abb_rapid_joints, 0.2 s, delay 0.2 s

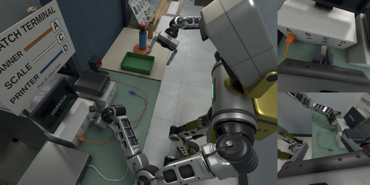R joints 55 92 -47 123 -37 55 -85, 362 -211 266, 22 84 -49, 91 0 42, 110. L joints 50 25 -56 89 19 -72 -128, 614 129 52, 70 1 -71, 1 -100 0, 17. Torso joints 372. Base. Camera 279 437 778, 18 -60 -78, -96 -29 0
T_ROB_R: MoveAbsJ [54.9,92.1,-46.8,123.0,-37.1,54.6,-85.5], vmax, fine, tool0;
T_ROB_R: g_MoveTo 110.0;
T_ROB_L: MoveAbsJ [50.1,25.0,-56.1,88.9,18.9,-72.1,-128.0], vmax, fine, tool0;
T_ROB_L: g_MoveTo 16.8;
Set_torso [372.4];
Set_base [0.0,0.0,0.0];

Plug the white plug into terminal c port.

T_ROB_R: MoveAbsJ [54.9,92.0,-46.8,122.9,-37.2,54.7,-85.4], vmax, fine, tool0;
T_ROB_L: MoveAbsJ [51.3,23.9,-56.1,85.7,19.5,-70.6,-129.1], vmax, fine, tool0;
T_ROB_L: g_MoveTo 0.0;
